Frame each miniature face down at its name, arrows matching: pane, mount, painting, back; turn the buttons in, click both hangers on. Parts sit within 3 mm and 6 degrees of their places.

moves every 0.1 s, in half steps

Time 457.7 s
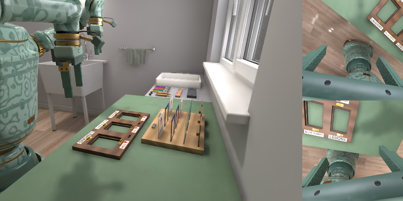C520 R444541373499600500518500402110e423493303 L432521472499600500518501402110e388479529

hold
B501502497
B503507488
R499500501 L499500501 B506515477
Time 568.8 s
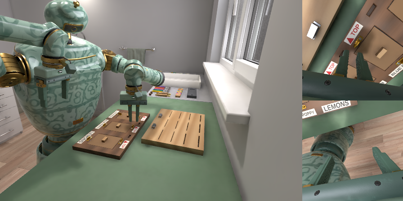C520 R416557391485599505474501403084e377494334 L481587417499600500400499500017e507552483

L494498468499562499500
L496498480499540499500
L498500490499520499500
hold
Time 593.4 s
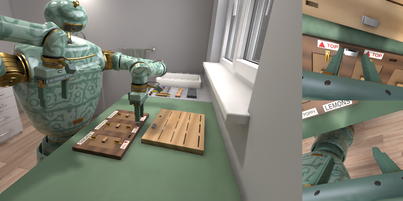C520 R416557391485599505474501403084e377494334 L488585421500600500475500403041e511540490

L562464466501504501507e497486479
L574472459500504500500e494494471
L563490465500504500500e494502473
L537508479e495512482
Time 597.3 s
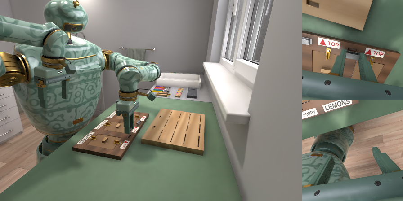C520 R416558391485599505474501403084e377494334 L479586395499600500476500403028e502540463

L499510501
L500510503
L501510501501500499500
L500510500
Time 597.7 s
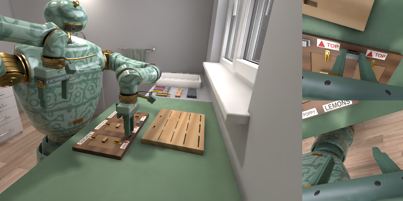C520 R416558391485599505474501403084e377494334 L479589395500600500476500403028e502541464

L497508500
L499506501
L500504500
L500504500
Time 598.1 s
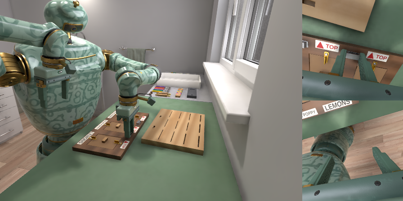C520 R416558391485599505474501403084e377494334 L479591395500600500476500403028e501542463

L499506501
L499506501
L499508501
L499514501
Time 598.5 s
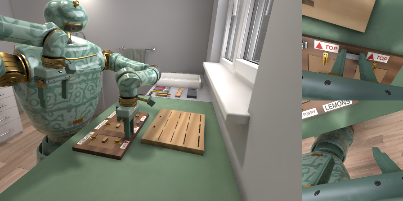C520 R416558391485599505474501403084e377494334 L479592395500600500476500403028e501543464

L499518501
L499522501
L499528501e496526502
L499532501
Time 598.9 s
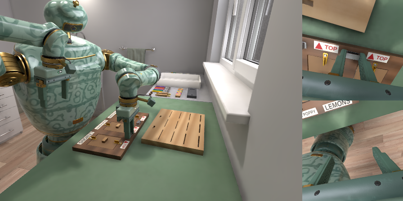C520 R415558392485599505474501403084e377494334 L479592395500600499476499403028e501544464

L499536501
L499542501
L501502499500500500500
L500502500501500501500
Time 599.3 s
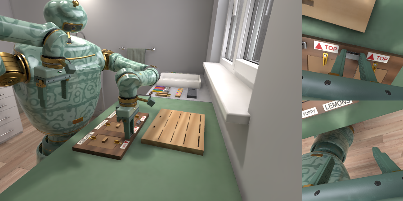C520 R415558392485599505474501403084e377494334 L479592395500600499476500403028e501544464

hold
hold
hold
hold
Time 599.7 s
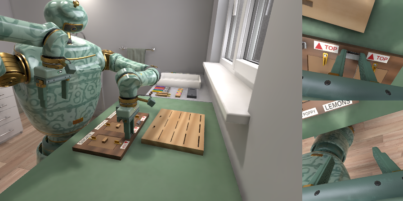C520 R416558391485599505474501403084e377494334 L479592394500600499476500403028e501544464

L497500503
hold
hold
L499498501
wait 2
L499498501501500501513
hold
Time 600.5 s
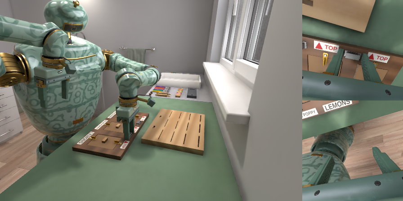C520 R416558391485599505474501403084e377494334 L479592395500600500476500403039e501544464

hold
hold
L499486501
L499466501
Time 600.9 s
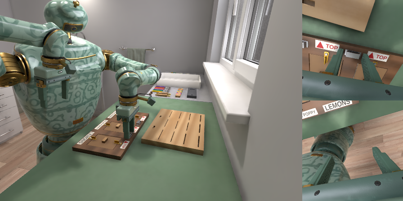C520 R416558391485599505474501403084e377494334 L479591395500600500476500403041e501543464

L495444517500500500509
L490428547
L486416573500500500509e529438555
L481414588e528434565
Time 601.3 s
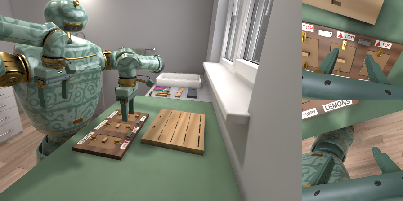C520 R416558391485599505474501403084e377494334 L478576404500600500476500403059e505532470

L479416593500500500508e523430571
L480422589e514422571
L483434573501498501503e505422563
L488454553
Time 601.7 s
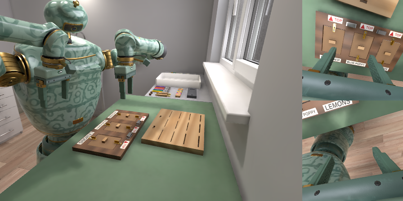C520 R416558391485599505474501403084e377494334 L474559423501600499476499403070e509516485

R500500500 L492472530
L497488513
hold
hold
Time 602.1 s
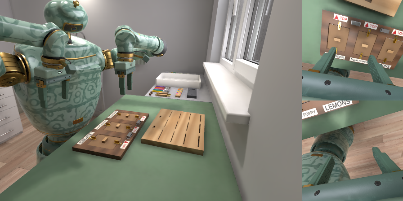C520 R416558391485599505474501403084e377494334 L473557426500600500477500403070e509512488

hold
hold
hold
hold
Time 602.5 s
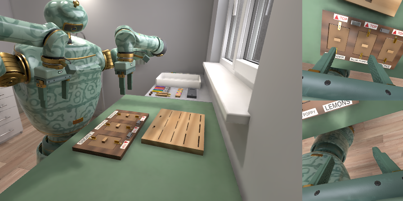C520 R416558391485599505474501403084e377494334 L473557426500600500477500403070e509512488

hold
hold
hold
hold
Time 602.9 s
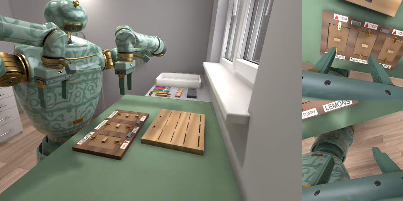C520 R416558391485599505474501403084e377494334 L473557426500600500477500403070e509512488

done
